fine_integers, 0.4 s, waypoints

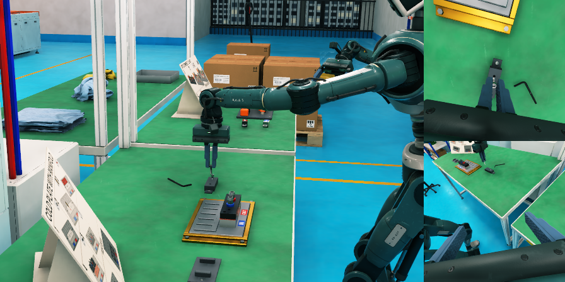R 365 -287 270, 29 77 -57, 94 -35 0, 110. L 579 374 91, 0 0 -100, 97 25 0, 9. Base. Camera -86 1964 626, 37 -89 -26, -92 -39 2
36519,-28732,26975,-19700,-13629,-10293,11000,57863,37363,9102,-19227,-24843,-7,891,0,0,0

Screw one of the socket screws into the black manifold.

36493,-28700,27001,-19705,-13628,-10288,11000,50780,48828,14832,-19221,-24845,45,66,5,12,0
